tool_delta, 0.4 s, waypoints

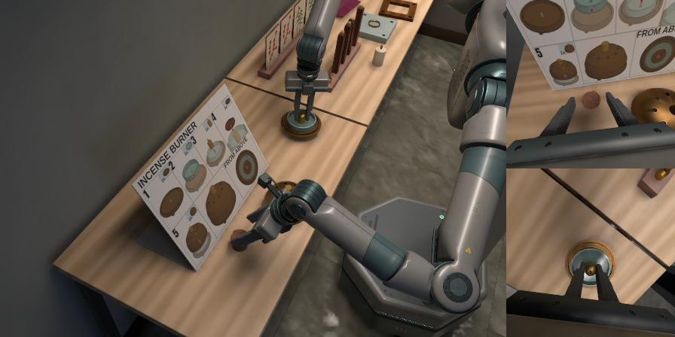R 186 1012 1153, 0 100 1, 100 0 2, 25. L 3 991 684, -50 83 26, 47 0 88, 75. Camera 1867, 2 74 67, 100 -3 0

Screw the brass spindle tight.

R500499501500500432515 L500500501
